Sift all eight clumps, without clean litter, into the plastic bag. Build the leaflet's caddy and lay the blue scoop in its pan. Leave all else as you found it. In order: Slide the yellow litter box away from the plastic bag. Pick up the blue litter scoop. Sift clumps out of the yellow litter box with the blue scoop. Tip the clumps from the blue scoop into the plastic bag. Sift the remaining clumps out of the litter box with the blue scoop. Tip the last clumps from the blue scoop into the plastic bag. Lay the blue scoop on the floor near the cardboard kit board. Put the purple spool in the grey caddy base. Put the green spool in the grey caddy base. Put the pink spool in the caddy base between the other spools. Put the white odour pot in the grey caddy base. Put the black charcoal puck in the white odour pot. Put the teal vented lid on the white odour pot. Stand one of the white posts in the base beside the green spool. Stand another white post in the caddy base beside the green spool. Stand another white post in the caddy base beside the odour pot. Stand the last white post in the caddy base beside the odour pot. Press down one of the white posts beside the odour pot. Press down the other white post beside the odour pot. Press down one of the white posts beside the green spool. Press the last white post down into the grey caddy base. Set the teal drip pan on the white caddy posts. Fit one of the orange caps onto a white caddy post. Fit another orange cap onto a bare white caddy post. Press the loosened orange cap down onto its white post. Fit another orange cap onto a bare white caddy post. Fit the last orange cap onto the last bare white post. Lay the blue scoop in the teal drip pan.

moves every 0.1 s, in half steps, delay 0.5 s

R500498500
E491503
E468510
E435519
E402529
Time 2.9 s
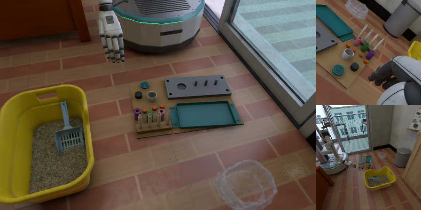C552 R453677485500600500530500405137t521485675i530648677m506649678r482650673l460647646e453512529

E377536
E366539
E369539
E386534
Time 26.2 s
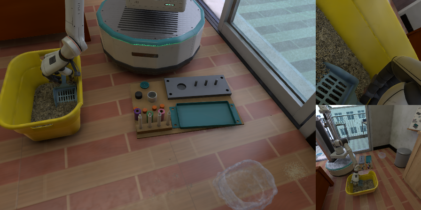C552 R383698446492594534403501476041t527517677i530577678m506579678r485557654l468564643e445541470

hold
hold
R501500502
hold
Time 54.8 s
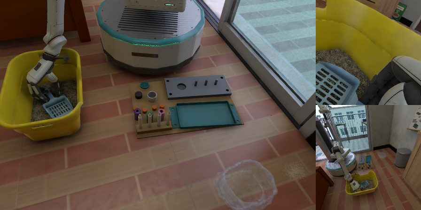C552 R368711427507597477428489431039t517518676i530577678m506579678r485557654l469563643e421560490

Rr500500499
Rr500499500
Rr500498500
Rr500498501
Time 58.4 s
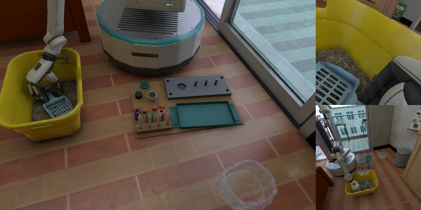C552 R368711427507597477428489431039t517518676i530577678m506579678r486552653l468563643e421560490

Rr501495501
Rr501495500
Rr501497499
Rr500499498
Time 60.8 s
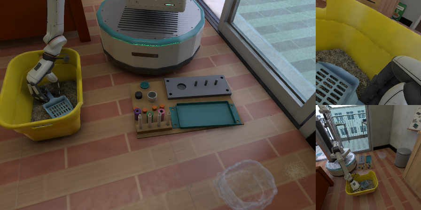C552 R368711427507597477428489431039t517518676i530577678m506579678r485561655l469563643e421560490

Rr499506500
Rr499505501
hold
hold
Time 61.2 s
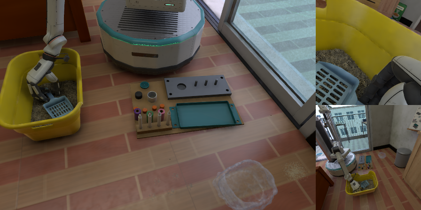C552 R368711427507597477428489431039t517518676i530577678m506579678r486552653l468563643e421560490

Rr500500502
hold
Rr500500503
Rr500500502
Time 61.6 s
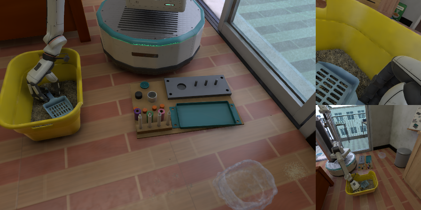C552 R368711427507597477428489431039t517518676i530577678m506579678r485557653l468563643e421560490

Rr500501501
Rr500501499
Rr500502498
Rr499503498
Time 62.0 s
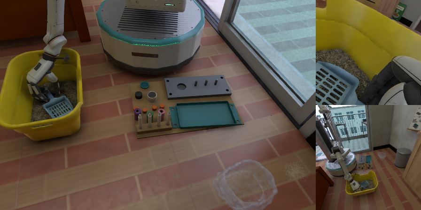C552 R368711427507597477428489431039t517518676i530577678m506579678r485557654l468563643e421560490

Rr500503498
Rr500501500
Rr500499501
Rr500498501
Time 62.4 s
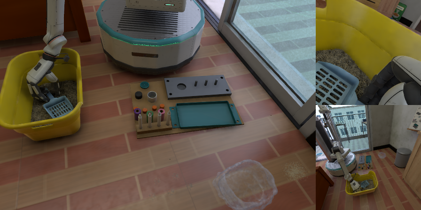C552 R368711427507597477428489431039t517518676i530577678m506579678r485557654l468563643e421560490

Rr500497501
Rr501496501
hold
Rr500498501
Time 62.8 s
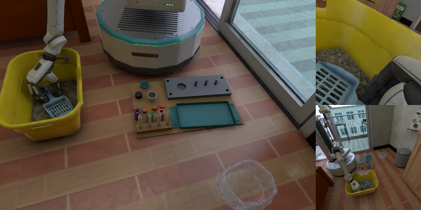C552 R368711427507597477428489431039t517518676i530577678m506579678r485559653l468563643e421560490

Rr500501500
Rr499503500
Rr500506500
Rr499507500
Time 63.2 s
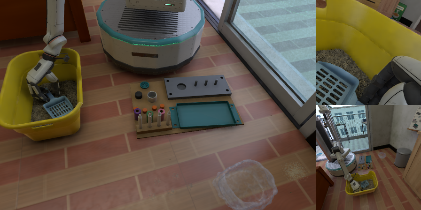C552 R368711427507597477428489431039t517518676i530577678m506579678r486555654l468563643e421560490

hold
Rr499502500
Rr500497500
Rr501493500
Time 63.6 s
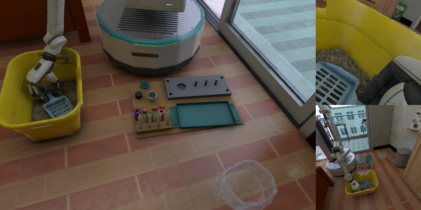C552 R368711427507597477428489431039t517518676i530577678m506579678r485556654l468563643e421560490

Rr502493500
Rr501496500
hold
Rr500501500
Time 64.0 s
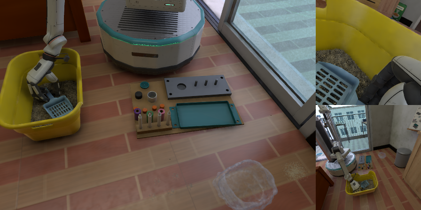C552 R368711427507597477428489431039t517518676i530577678m506579678r484561654l468563643e421560490

R500496500r499503500
R500494500r499504500
Rr500502500
hold
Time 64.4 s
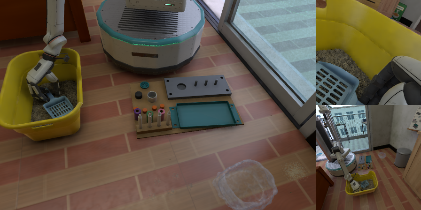C552 R368711427507597477428489431039t517518676i530577678m506579678r486555654l468563643e421560490

Rr500499500
Rr500499500
hold
Rt501511501r500502503
